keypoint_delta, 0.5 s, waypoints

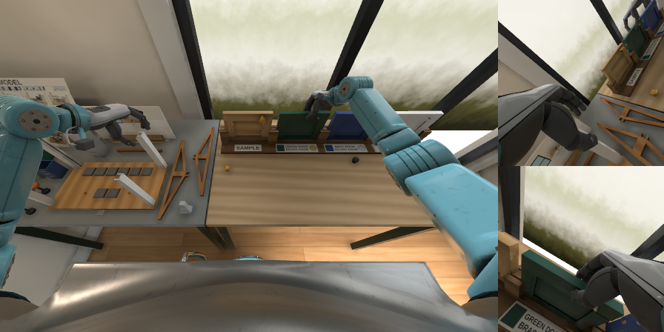R 247 459 571, -26 97 3, 2 -2 100, 13, tips 15 33 124, 24 62 126, 6 62 125. L -342 369 368, 7 98 19, -36 20 -91, 49, tips 15 -15 124, 24 -78 126, 7 -78 126. Base. Head 0 56. Camera 631, 0 83 56, 100 0 0

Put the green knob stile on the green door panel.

R499502500501500495501499504t500499500i500502500m500502500 L500500500502499504498501496t501500500i500500500m500499500
